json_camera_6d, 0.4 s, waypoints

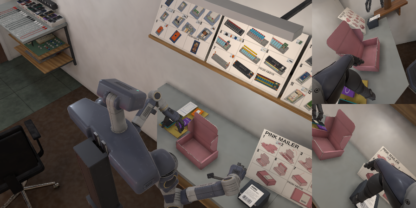R 390 372 1592, 17 53 83, 40 -81 43, 96, tips 15 -13 123, 20 102 125, 4 106 126, -13 106 122, -28 103 103. L 98 149 1911, 1 81 59, -94 -19 28, 96, tips 15 12 123, 21 -101 126, 4 -106 125, -13 -107 122, -28 -102 103. Base. Camera 1545, -5 -73 -68
{"right": {"position": [0.390, 0.372, 1.592], "rotation": [-0.900, -0.261, 0.350, 0.403, -0.806, 0.435], "gripper": 0.096, "thumb": [0.015, -0.013, 0.123], "index": [0.020, 0.102, 0.125], "middle": [0.004, 0.106, 0.126], "ring": [-0.013, 0.106, 0.122], "little": [-0.028, 0.103, 0.103]}, "left": {"position": [0.098, 0.149, 1.911], "rotation": [-0.336, 0.561, -0.756, -0.942, -0.191, 0.276], "gripper": 0.096, "thumb": [0.015, 0.012, 0.123], "index": [0.021, -0.101, 0.126], "middle": [0.004, -0.106, 0.125], "ring": [-0.013, -0.107, 0.122], "little": [-0.028, -0.102, 0.103]}, "base": [0.000, 0.000, 0.000]}

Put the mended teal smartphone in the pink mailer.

{"right": {"position": [0.391, 0.374, 1.591], "rotation": [-0.900, -0.261, 0.350, 0.403, -0.805, 0.435], "gripper": 0.096, "thumb": [0.016, -0.013, 0.123], "index": [0.021, 0.106, 0.124], "middle": [0.004, 0.106, 0.126], "ring": [-0.013, 0.107, 0.121], "little": [-0.029, 0.104, 0.102]}, "left": {"position": [0.099, 0.150, 1.910], "rotation": [-0.336, 0.562, -0.756, -0.942, -0.193, 0.275], "gripper": 0.096, "thumb": [0.015, 0.013, 0.123], "index": [0.021, -0.106, 0.124], "middle": [0.004, -0.106, 0.125], "ring": [-0.013, -0.107, 0.121], "little": [-0.028, -0.104, 0.103]}, "base": [0.002, 0.018, -0.026]}
